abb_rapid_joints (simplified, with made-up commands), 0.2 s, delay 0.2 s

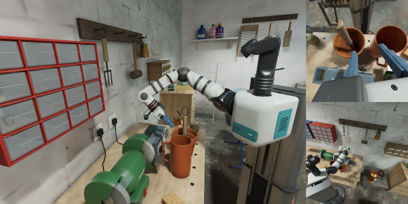R joints -34 127 80 -35 103 8, 305 -315 235, -60 33 -73, 36 92 12, 56. Torso joints 830. Camera 688 414 612, -35 -89 -30, -93 37 -4
MoveAbsJ [-34.4,127.0,80.2,-34.7,103.2,8.1], v10, fine, tool0;
g_MoveTo 56.0;
Set_torso [830.2];

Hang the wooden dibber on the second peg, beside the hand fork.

MoveAbsJ [-43.4,134.7,79.6,-38.3,107.4,-1.1], v200, fine, tool0;
